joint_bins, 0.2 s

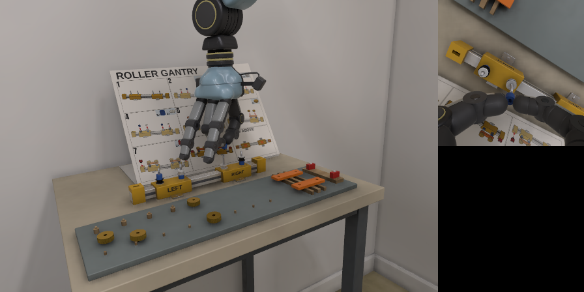R joints 38 56 9 76 -10 49 -95, 737 -441 89, -1 0 -100, 37 93 0, 5, tips 0 -16 158, 30 111 167, 0 12 160, -30 111 168. Torso joints 620. Camera 618 261 272, 18 -95 -26, -98 -17 -5

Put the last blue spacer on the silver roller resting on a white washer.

127 128 128 127 128 128 128 0 128 128 128 128 128 128 128 128 128 128 128 128 128
